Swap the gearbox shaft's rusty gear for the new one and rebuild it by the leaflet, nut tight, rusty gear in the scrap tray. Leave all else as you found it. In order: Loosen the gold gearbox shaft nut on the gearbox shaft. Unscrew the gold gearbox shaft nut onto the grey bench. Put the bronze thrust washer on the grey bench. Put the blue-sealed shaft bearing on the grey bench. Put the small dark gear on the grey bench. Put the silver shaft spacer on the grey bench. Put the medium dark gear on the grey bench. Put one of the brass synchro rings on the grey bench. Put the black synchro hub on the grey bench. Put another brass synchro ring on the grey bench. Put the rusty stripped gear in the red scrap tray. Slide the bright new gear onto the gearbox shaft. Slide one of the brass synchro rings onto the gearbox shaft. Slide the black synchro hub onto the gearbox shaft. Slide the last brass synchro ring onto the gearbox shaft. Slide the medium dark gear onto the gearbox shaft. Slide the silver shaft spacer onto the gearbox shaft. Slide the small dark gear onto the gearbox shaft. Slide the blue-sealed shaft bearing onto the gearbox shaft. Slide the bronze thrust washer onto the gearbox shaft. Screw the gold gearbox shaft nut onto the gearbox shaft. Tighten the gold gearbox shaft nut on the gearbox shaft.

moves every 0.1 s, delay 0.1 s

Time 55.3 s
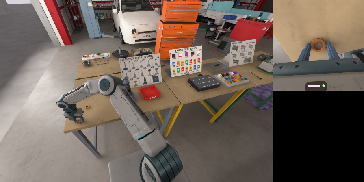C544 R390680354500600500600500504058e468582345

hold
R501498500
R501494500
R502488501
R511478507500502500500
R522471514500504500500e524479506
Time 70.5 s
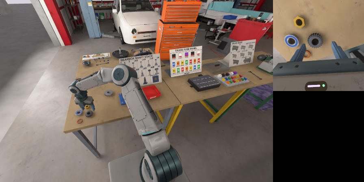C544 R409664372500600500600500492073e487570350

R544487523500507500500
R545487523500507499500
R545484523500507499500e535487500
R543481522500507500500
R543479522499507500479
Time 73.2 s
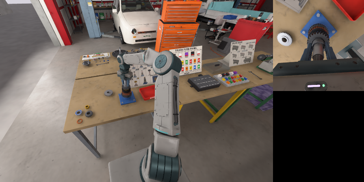C544 R477640413500600500590500456034e531557348

R500468500e501492493
R500457500e500489491
R501452500e498488490
R502454498e497488490
R507468494e502488488
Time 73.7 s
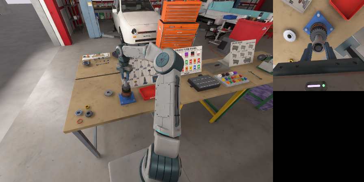C544 R477623413499600500590500456034e530552344

R513486488500501500500e510487486
R521507480500502500500
R527523475500502500500
R530531472500502500500
R530534471500502500500
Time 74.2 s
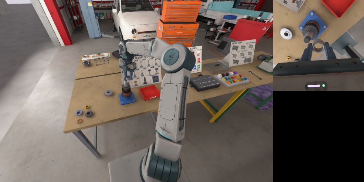C544 R486620405500600500589500454034e537545335

R528538473500502500500
R526541476499502500500
R522545480499503500500
R517548484
R512551488500502500500
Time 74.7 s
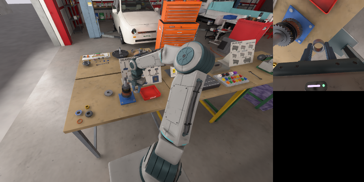C544 R500641392499600500587500450034e545541328

R509553491500502500500e504517519
R506553494500502500500e502520522
R505551495500502500500e499521523
R503542497e497518520
R501532498e496515516
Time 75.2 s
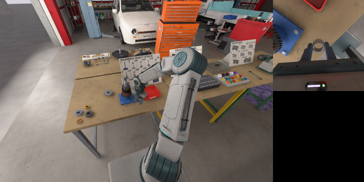C544 R505669387499600499585500447034e547550338

R501521499e497510511
R500513499e498507507
R500506500e499503503
Re499501501
hold
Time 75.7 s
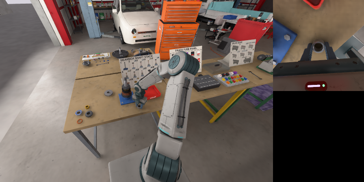C544 R505680387500600500585500447034e545556344

hold
R500502500500500500518
hold
hold
hold
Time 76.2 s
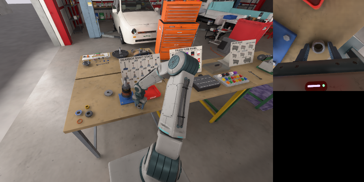C544 R505680387500600500585500447052e545556344

R500495500
R500489500
R498479501503500498500
R495468504506500496500
R490461507509499494500
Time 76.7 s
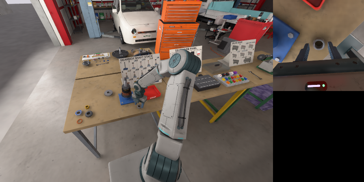C544 R505674387501600503585500447052e544553341

R486460509513498492500
R485460511515497491500
R484459511516497491500
R484459512516498491500e475480474
R484460511516498491500
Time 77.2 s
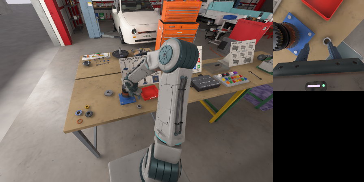C544 R497652393515595528587500450052e530538327

R482464512516498491533
R479470513516498491500
R474480515516498492500
R470491517516498492500
R469500519515498492500
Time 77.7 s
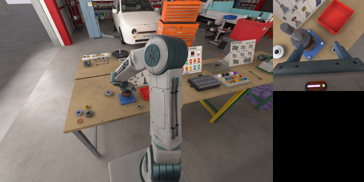C544 R486636400528579554589500454085e518533320

R472508521514498493500
R482513523511498495500
R496516524506499497500
R505514522e499515519
R506510515e503510513
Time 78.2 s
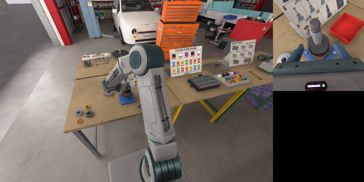C544 R477642412534565568590500456085e506542331

R504506508
hold
hold
R500500500501500500473
hold
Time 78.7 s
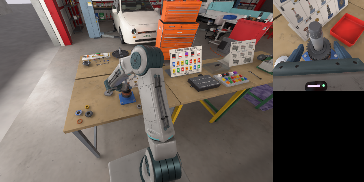C544 R478644415534565569590500456085e507545335

hold
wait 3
R500493500
R500483500
R500467500
R500455500
